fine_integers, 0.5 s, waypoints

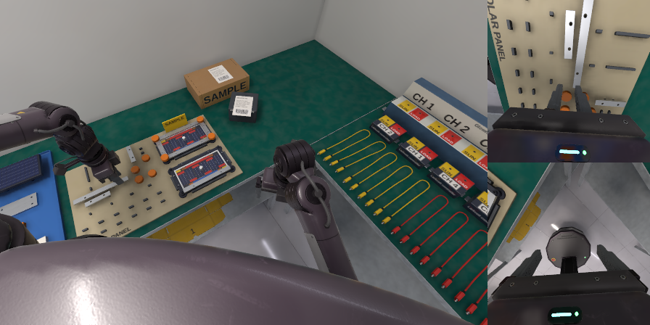R 373 -33 142, 0 0 -100, 0 -100 0, 110. L 359 507 72, 0 -1 -100, 72 69 -1, 24. Camera 121 18 720, 51 11 -85, 21 -98 0
37344,-3256,14205,31395,6,-32,11000,35923,50729,7171,12318,28885,-103,2393

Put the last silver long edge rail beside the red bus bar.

37403,-3296,14224,31399,-12,-33,11000,34568,55118,6771,12389,28860,25,2393
